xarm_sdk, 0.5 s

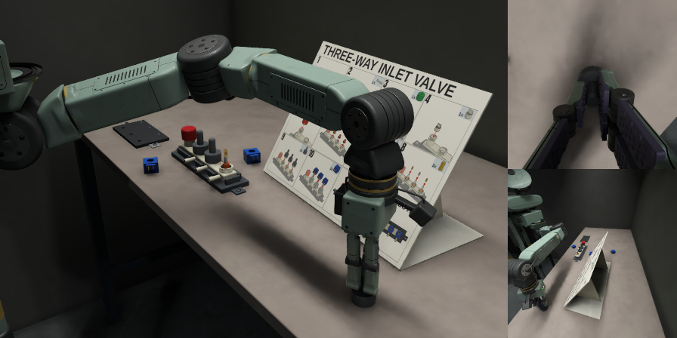R 575 -526 895, 0 0 -100, -89 -45 0, 12. Base. Camera 85 -993 1391, 49 76 -44, 83 -55 -2
arm.set_servo_cartesian([574.5, -526.3, 895.2, -179.8, -0.3, -63.4])
arm.set_gripper_position(83)
base.move(0.0, 0.0, 0.0)

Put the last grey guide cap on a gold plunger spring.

arm.set_servo_cartesian([577.7, -473.9, 941.2, -180.1, -0.1, -45.3])
arm.set_gripper_position(0)
base.move(0.1, 0.0, 0.0)
